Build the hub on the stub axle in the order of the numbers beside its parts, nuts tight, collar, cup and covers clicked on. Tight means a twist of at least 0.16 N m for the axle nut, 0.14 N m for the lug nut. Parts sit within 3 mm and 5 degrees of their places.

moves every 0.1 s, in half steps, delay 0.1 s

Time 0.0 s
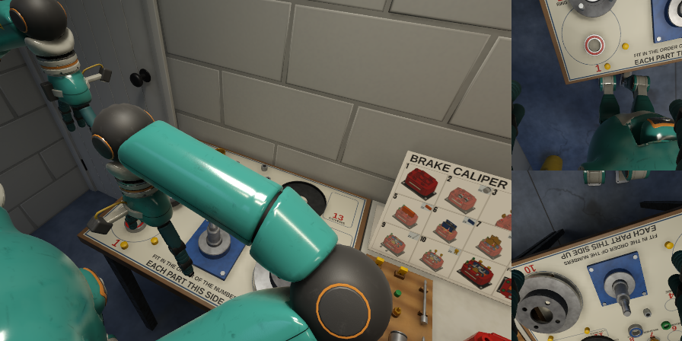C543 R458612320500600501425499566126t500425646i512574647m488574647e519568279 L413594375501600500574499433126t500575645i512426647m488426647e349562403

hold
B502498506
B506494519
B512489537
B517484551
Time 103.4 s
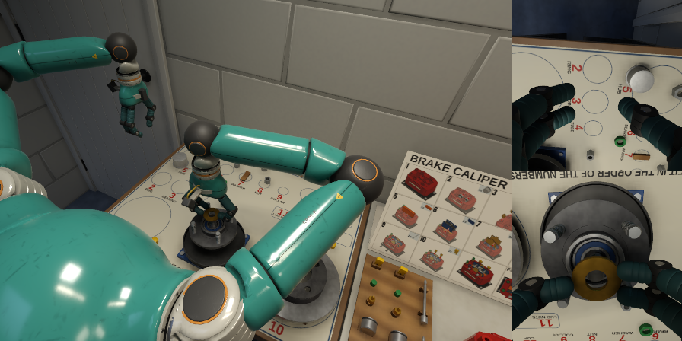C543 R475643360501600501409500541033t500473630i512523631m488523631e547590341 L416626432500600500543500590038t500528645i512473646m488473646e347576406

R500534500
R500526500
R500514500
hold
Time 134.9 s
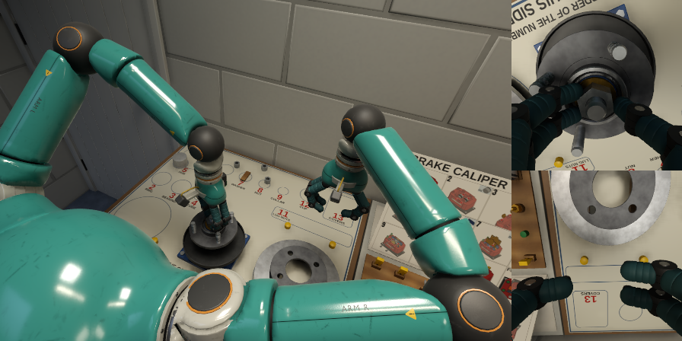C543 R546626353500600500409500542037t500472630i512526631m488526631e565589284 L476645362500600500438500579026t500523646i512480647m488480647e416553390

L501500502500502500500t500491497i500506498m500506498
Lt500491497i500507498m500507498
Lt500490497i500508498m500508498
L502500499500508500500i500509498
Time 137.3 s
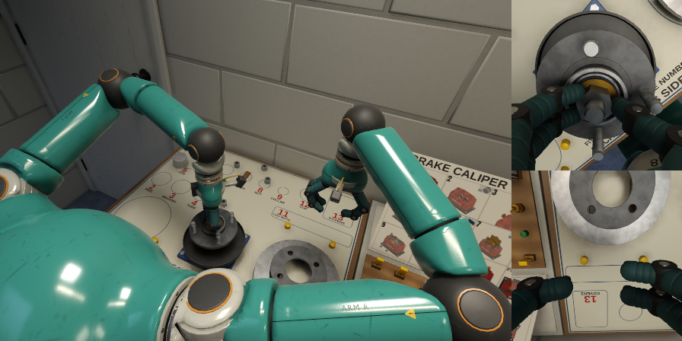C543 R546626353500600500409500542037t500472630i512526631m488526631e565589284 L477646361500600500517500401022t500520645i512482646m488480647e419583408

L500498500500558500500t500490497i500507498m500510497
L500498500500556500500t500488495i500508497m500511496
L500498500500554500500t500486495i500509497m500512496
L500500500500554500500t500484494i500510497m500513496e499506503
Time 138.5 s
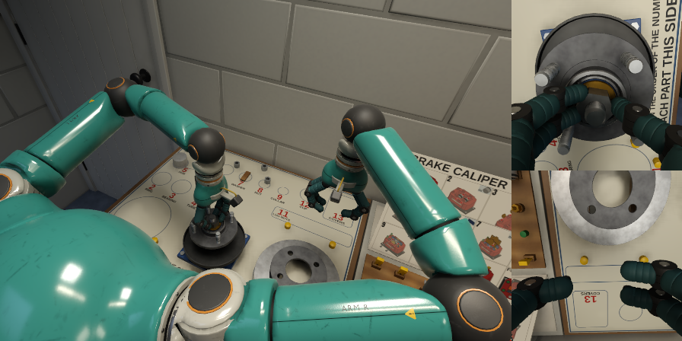C543 R546626353500600500409500542037t500472630i512526631m488526631e565589284 L477646361500600499441499419021t500520645i512484646m488480646e420589409

hold
L498500501500498500500t500492497i500503499m500507498
L498498501500496500500t500501500i500501500m500501500
R489506510 Lt500502500i500499500m500499500
R470516529 L498496501t500503500i500497500m500498500
R450528551 L498480501t500502500i500497500m500497500
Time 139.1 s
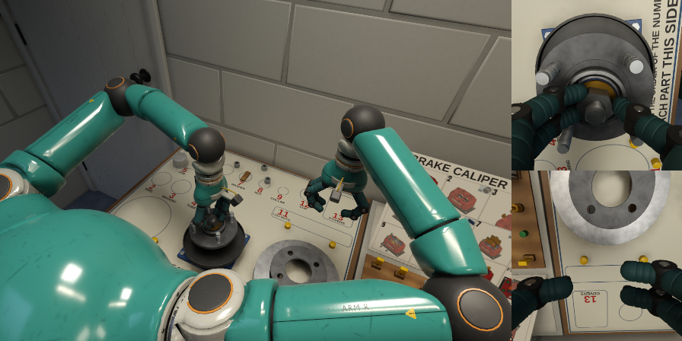C543 R545627354500600500409500542037t500472630i512526631m488526631e565589285 L477645361500600499443500418024t500522646i512483646m488479647e420589409

R432536569 L498454501
R424542578 L482438514500490500500i500497500m500500499
R421544582 L455438539500474500500i500497500m500501500
R419544583e478520609 L429452559500462500500i500497500e410470527
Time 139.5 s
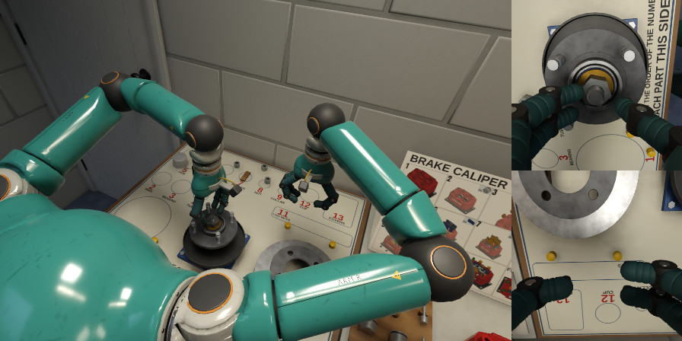C543 R533633365500600500409500542037t500472630i512526631m488526631e565594304 L476639361500600499443499418029t500524646i512481646m488476647e417584409

R418544581501500497500 L413474570500456500500e386482532
R420544580 L407490576500452500500e377494528
R420544580 L405494577501450502500
R420544580 L407494576501450502500
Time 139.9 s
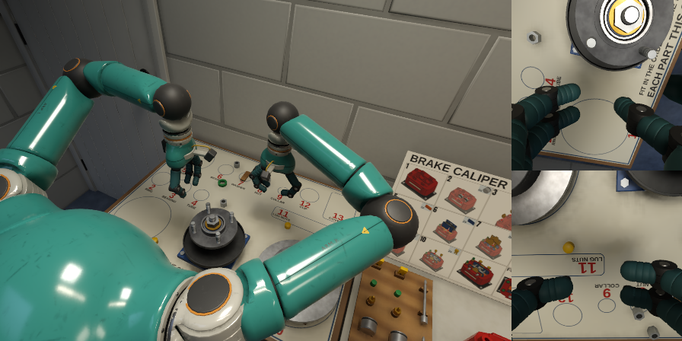C543 R513644386500600499409501542037t500472630i512526631m488526631e558599328 L457630377501600499475500403030t500524646i512478646m488477647e393580416

R420546580 L407494576500450500500
R420544580 L407494578500452500500e377506485
R421544577 L407494578501452502500e383504475
R421544577 L407494576501450502500e388506466
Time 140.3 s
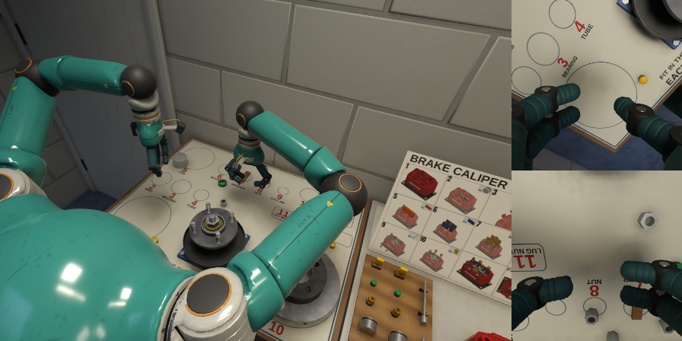C543 R498653401500600499409500542037t500472630i512526631m488526631e543605348 L439628392501600500508500400030t500524646i512477646m488477647e365582416

R422542579 L407492576501450502500e398508461
R431538567 L409492577500452500500e410508457
R448528552 L411494576500452500500
R469518532 L420494567501458502500
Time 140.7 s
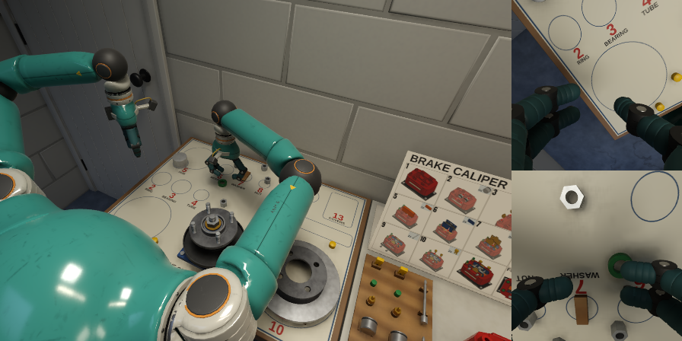C543 R479663420500600499409500542037t500472630i512526631m488526631e524609362 L415627412501600500549499413030t500524646i512477646m488477647e342584407

R489508513 L438496550501468502500
R499500503 L462496531501480502500
hold
L499500503
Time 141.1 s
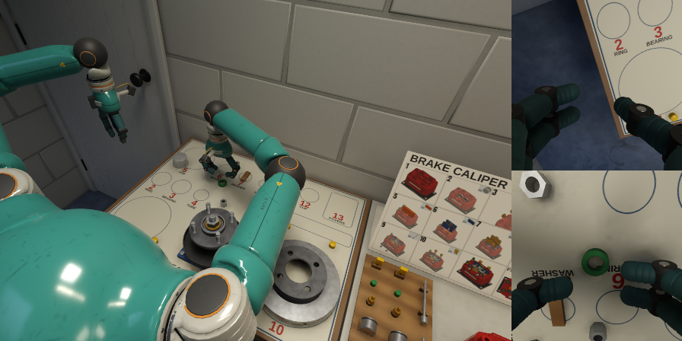C543 R475666424500600500409500542037t500472630i512526631m488526631e519611365 L401626423500600499569500428030t500524646i512477646m488477647e332585401

hold
hold
R502526504
R504550507
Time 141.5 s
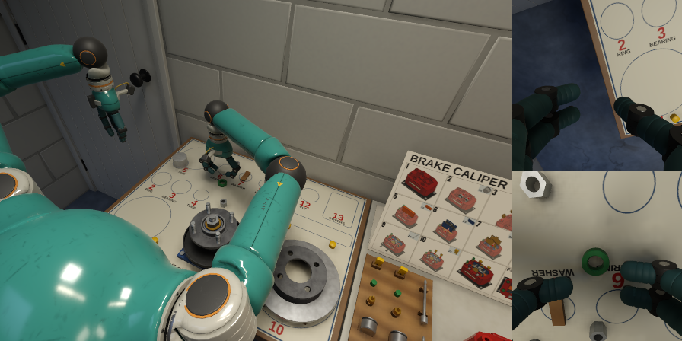C543 R475665424500600500409500542037t500472630i512526631m488526631e519611365 L401626423500600500569500428030t500524646i512477646m488477647e332585401

R503554505
R501546502t500504500i500496500m500495500
R502528499t500505500i500495500
R502512499i500495500m500495500
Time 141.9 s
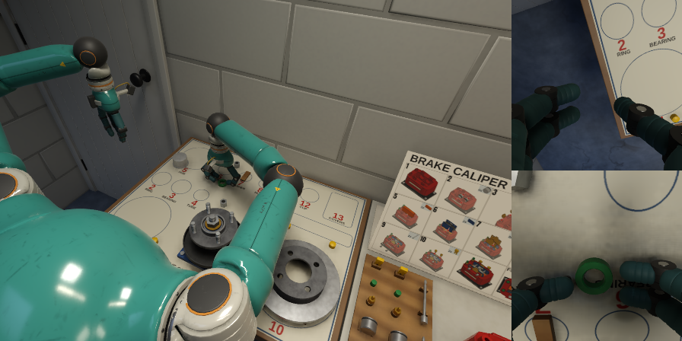C543 R475677425500600500409500542034t500474630i512525631m488524631e518616365 L401626423500600500569500428030t500524646i512477646m488477647e332585401

Rt500503500i500495500m500495500
Rt500502500i500495500m500495500
Rt500499500i500495500m500495500
Ri500499499m500499499
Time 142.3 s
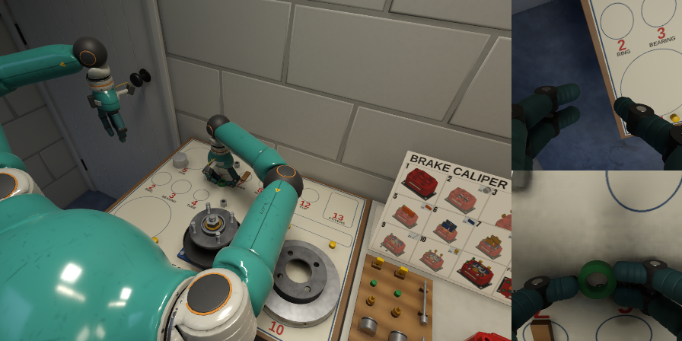C543 R475678425500600500409500542025t500477630i512520631m488519631e518617364 L401626423500600500569500428030t500524646i512477646m488477647e332585401

Rt500503498i500498498m500498498
Rt500508496i500496497m500496497
Rt500510495i500494497m500494497
Rt500508496
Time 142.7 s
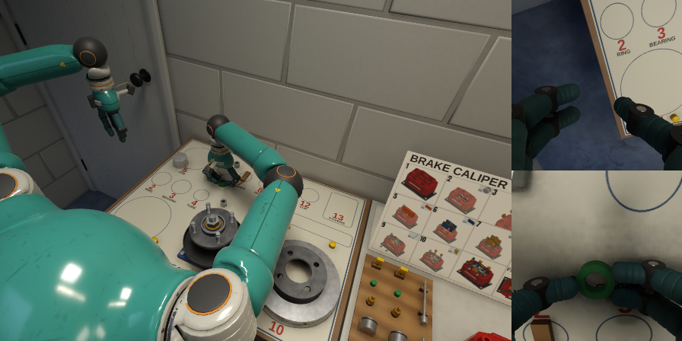C543 R475677425500600500409500542024t500477629i512519630m488518630e518617365 L401626423500600500569500428030t500524646i512477646m488477647e332585401

Rt500509496i500492497m500493497
hold
R500496500
R499476498e503480501
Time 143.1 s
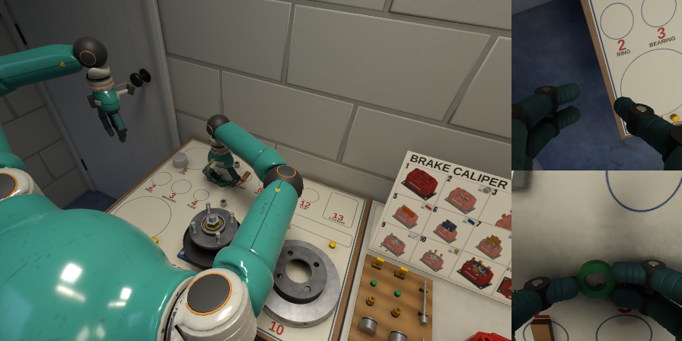C543 R475677425500600500409500542024t500478629i512519630m488518630e518617365 L401626423500600500569500428030t500524646i512477646m488477647e332585401

R500452491e509466500
R500430470
R499416451
R500410439
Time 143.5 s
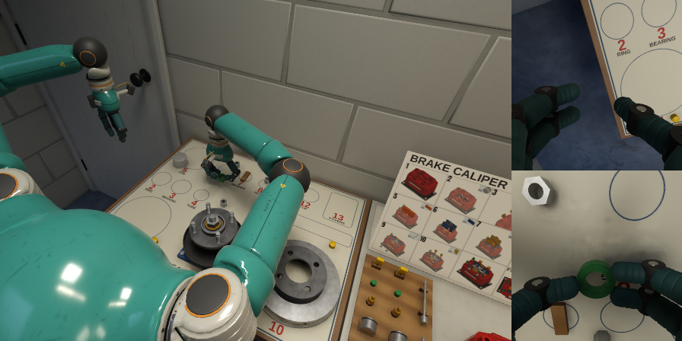C543 R475665421500600500409500542024t500478629i512519630m488518630e521611364 L401626423500600500569500428030t500524646i512477646m488477647e332585401

R500414435
R499420428
R499428420e537460472
R499444408e541458465
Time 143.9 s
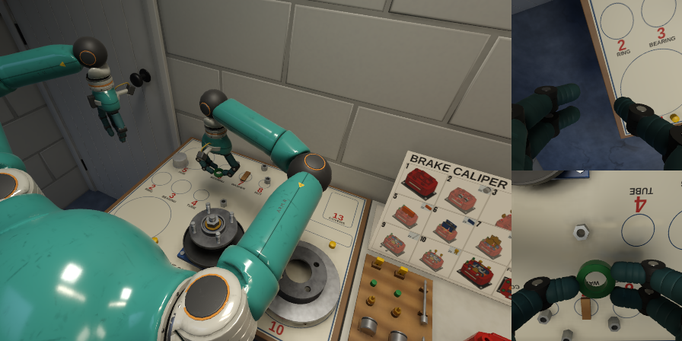C543 R475647405500600501409500542024t500478629i512519630m488518630e530603358 L401626423500600500569500428030t500524646i512477646m488477647e332585401

R500460401e540454461
R499478394e541462458
R500492392e539478462
R499496394e533488465
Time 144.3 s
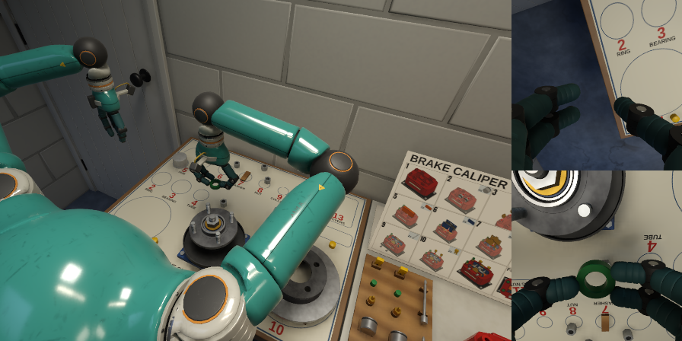C543 R475640386500600501409500542024t500478629i512519630m488518630e539593350 L401626423500600500569500428030t500524646i512477646m488477647e332585401

R497500400e528488467
R499500420e520488474
R500500444e510498485
R500500473e505498493
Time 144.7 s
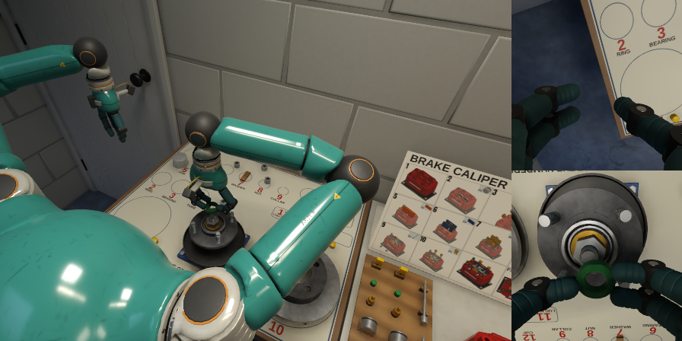C543 R475639363500600500409500542024t500478629i512519630m488518630e545590342 L401626423500600500569500428030t500524646i512477646m488477647e332586401

R498502492500498500500e504500498
R500500500500498500500
hold
R500504500
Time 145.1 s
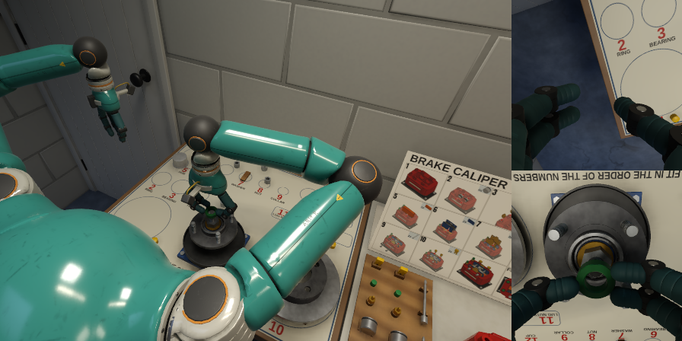C543 R475639361500600500409500541024t500478629i512519630m488518630e546590341 L401626423500600500569500428030t500524646i512477646m488477647e332585401

R500516500496500502500
R501530502494500501500
R502534504
R501532502
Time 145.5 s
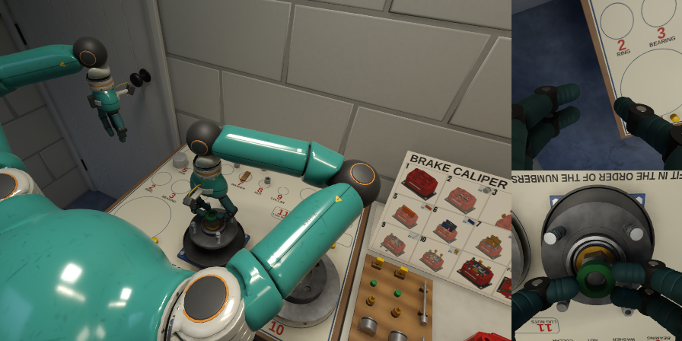C543 R475643360500600498409501541024t500478629i512519630m488518630e547593342 L401626423500600500569500428030t500524646i512477646m488477647e332585401

R502528499
R502530499
R502528499
hold
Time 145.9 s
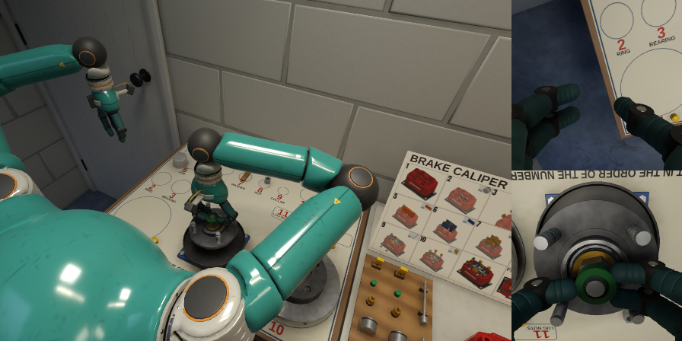C543 R475648361499600498409500541022t500478627i512518628m488516628e547596342 L401626423500600500569500428030t500524646i512477646m488477647e332585401

hold
R502506499t500506499i500495500m500496500
R502498499t500502500i500498500m500498500
R500498500t500499500i500500499m500500499
Rt500498499i500501499m500502499
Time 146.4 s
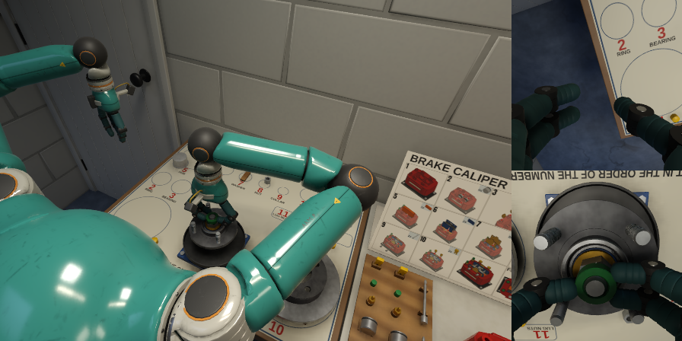C543 R475647361499600497409500541023t500477628i512519629m488517629e547596342 L401626423500600500569500428030t500524646i512477646m488477647e332585401

R502498499t500497499i500503499m500503499
R502496499t500497500
R504492498503500501500i500502500m500502500
R505488497504500500500t500500501i500502501m500503501
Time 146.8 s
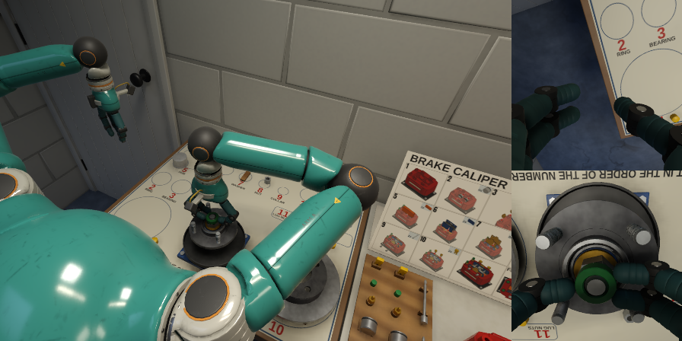C543 R475647361500600497409501541029t500474627i512521628m488519628e547595342 L401626423500600500569500428030t500524646i512477646m488477647e332585401

R503484496i500502501m500504501
R501484497t500507502i500502502m500503503
R500488500m500502502
R499494503t500506501
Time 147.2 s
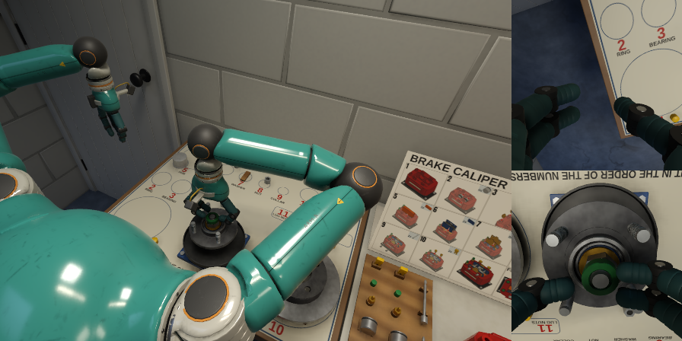C543 R476644360500600499409500541031t500475628i512523629m488523629e548593341 L401626423500600500569500428030t500524646i512477646m488477647e332585401

Rt500504500m500501500
R500498500
Rt500502500
hold
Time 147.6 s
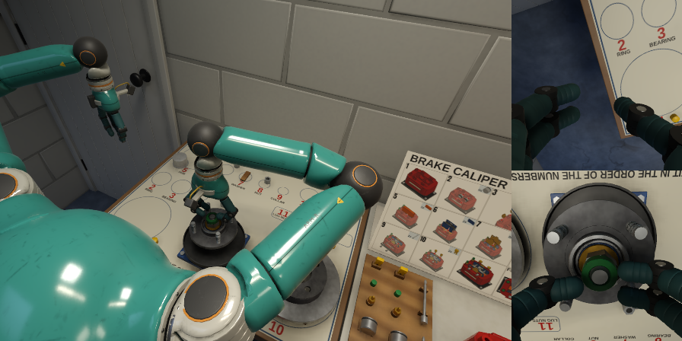C543 R476643360500600499409500541026t500481629i512524630m488524630e547593341 L401626423500600500569500428030t500524646i512477646m488477647e332585401

Rt500502500
R500502500
hold
R500504500t500499499i500498500m500498500
R500512500t500507495i500491497m500491497
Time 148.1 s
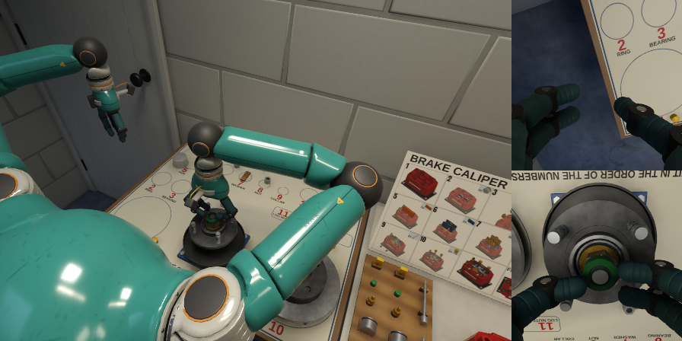C543 R476643360500600499409500541024t500483629i512524630m488525630e547593341 L401626423500600500569500428030t500524646i512477646m488477647e332585401

R500518500t500501500i500495500m500493500
R500520500i500496501m500496501
R502520499i500498503m500502502
R502522499t500494503i500498503
